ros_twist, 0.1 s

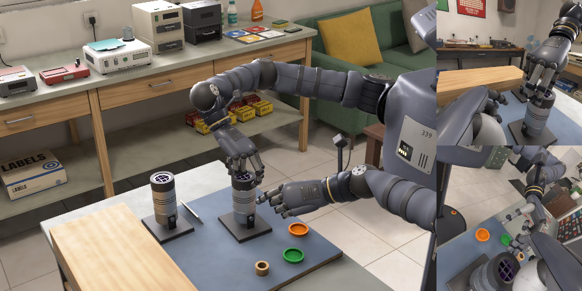R 534 -145 169, 0 1 -100, -41 91 1, 67, tips 15 6 124, 23 88 125, 7 87 125, -10 40 66, -21 39 60. L 492 -41 146, 10 -72 -69, -98 5 -19, 58, tips 15 3 124, 15 -97 126, 6 -44 74, -10 -41 66, -21 -39 60. Camera 987 809 814, -33 -82 -47, -92 40 -5

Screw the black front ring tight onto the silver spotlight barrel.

right_twist: {linear: {x: -0.001, y: -0.001, z: -0.005}, angular: {x: 0.01, y: 0.02, z: 1.88}}
right_gripper: {position: 0.067}
right_thumb: {thumb_x: 0.000, thumb_y: 0.000, thumb_z: 0.000}
right_index: {index_x: 0.000, index_y: 0.000, index_z: 0.000}
right_middle: {middle_x: 0.000, middle_y: 0.000, middle_z: 0.000}
right_ring: {ring_x: 0.000, ring_y: 0.000, ring_z: 0.000}
right_little: {little_x: 0.000, little_y: 0.000, little_z: 0.000}
left_twist: {linear: {x: 0.000, y: 0.000, z: 0.000}, angular: {x: 0.00, y: 0.00, z: 0.00}}
left_gripper: {position: 0.058}
left_thumb: {thumb_x: 0.000, thumb_y: 0.000, thumb_z: 0.000}
left_index: {index_x: 0.000, index_y: 0.000, index_z: 0.000}
left_middle: {middle_x: 0.000, middle_y: 0.000, middle_z: 0.000}
left_ring: {ring_x: 0.000, ring_y: 0.000, ring_z: 0.000}
left_little: {little_x: 0.000, little_y: 0.000, little_z: 0.000}
